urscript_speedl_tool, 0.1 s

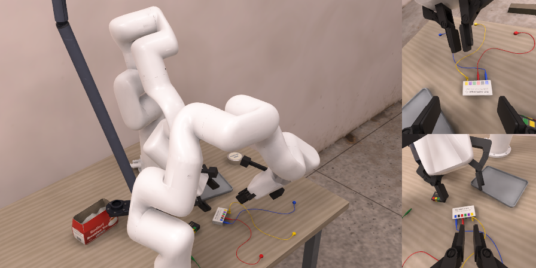R 133 1115 1362, -67 71 21, 40 11 91, 15. L 21 1139 1385, 67 74 -6, -30 19 -94, 89. Camera 1215, 0 54 84, 100 1 0

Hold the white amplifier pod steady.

speedl(in_tool([-0.016, 0.018, 0.054, 0.02, 0.16, -0.32]), a=5) # right
rq_move(213) # right
speedl(in_tool([-0.025, 0.017, 0.010, -0.29, 0.16, -0.33]), a=5) # left
rq_move(0) # left
